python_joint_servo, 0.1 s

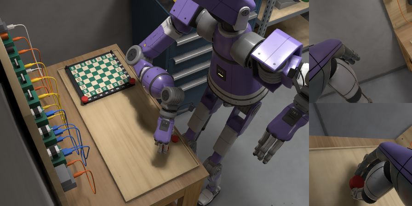R joints 55 27 -72 122 16 -79 50, 372 39 53, 2 1 -100, 86 51 2, 23, tips 15 27 124, 23 65 125, 6 64 125, -10 43 56. L joints 84 108 -26 124 106 -85 24, 302 385 433, 0 0 -100, -100 0 0, 96, tips 15 12 123, 21 -106 124, 4 -106 125, -13 -107 122. Torso joints 497. Base. Camera 914 570 1260, -42 -47 -77, -76 65 2
right.servo_j([0.960, 0.466, -1.265, 2.123, 0.284, -1.382, 0.881])
right.gripper.move(0.023)
right.move_thumb(0.015, 0.027, 0.124)
right.move_index(0.023, 0.065, 0.125)
right.move_middle(0.006, 0.064, 0.125)
right.move_ring(-0.010, 0.043, 0.056)
left.servo_j([1.462, 1.888, -0.462, 2.159, 1.846, -1.490, 0.427])
left.gripper.move(0.096)
left.move_thumb(0.015, 0.012, 0.123)
left.move_index(0.021, -0.106, 0.124)
left.move_middle(0.004, -0.106, 0.125)
left.move_ring(-0.013, -0.107, 0.122)
torso.move(0.497)
base.move(0.000, 0.000, 0.000)

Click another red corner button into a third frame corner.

right.servo_j([0.976, 0.504, -1.267, 2.149, 0.304, -1.378, 0.896])
right.gripper.move(0.008)
right.move_thumb(0.016, 0.040, 0.121)
right.move_index(0.022, 0.060, 0.123)
right.move_middle(0.006, 0.058, 0.123)
left.servo_j([1.461, 1.887, -0.462, 2.161, 1.845, -1.490, 0.429])
